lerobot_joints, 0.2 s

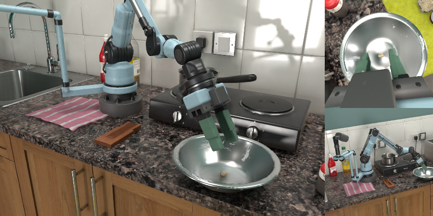R joints -10 27 130 8 58 -15, 506 113 91, 50 21 -84, 38 -92 0, 44. Camera 1002 -226 393, -87 34 -36, 36 93 0
{"j1.pos": -9.7, "j2.pos": 27.1, "j3.pos": 130.2, "j4.pos": 8.3, "j5.pos": 58.2, "j6.pos": -15.2, "grip.pos": 47}

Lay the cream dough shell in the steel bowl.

{"j1.pos": -9.2, "j2.pos": 19.7, "j3.pos": 123.4, "j4.pos": 8.6, "j5.pos": 58.2, "j6.pos": -15.8, "grip.pos": 47}
